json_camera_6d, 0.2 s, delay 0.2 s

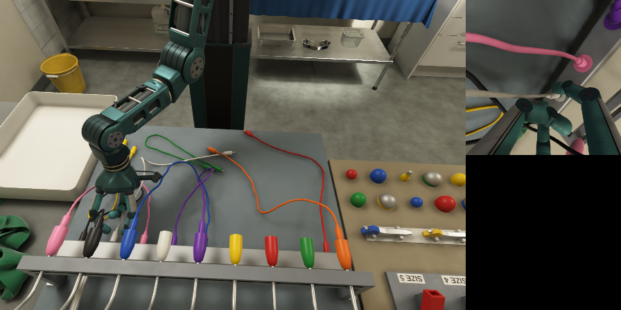R -282 176 645, -6 99 11, -2 11 -99, 35, tips 0 30 106, 21 12 152, -20 12 152. Base. Camera 1526, 3 -61 -79
{"arm": {"position": [-0.282, 0.176, 0.645], "rotation": [0.998, 0.062, -0.013, -0.020, 0.107, -0.994], "gripper": 0.035, "thumb": [0.000, 0.030, 0.106], "index": [0.021, 0.012, 0.152], "middle": [-0.020, 0.012, 0.152]}, "base": [0.000, 0.000, 0.000]}

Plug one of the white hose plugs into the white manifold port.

{"arm": {"position": [-0.282, 0.177, 0.646], "rotation": [0.998, 0.061, -0.013, -0.020, 0.111, -0.994], "gripper": 0.030, "thumb": [0.000, 0.030, 0.106], "index": [0.014, 0.008, 0.151], "middle": [-0.013, 0.007, 0.150]}, "base": [0.000, 0.000, 0.001]}
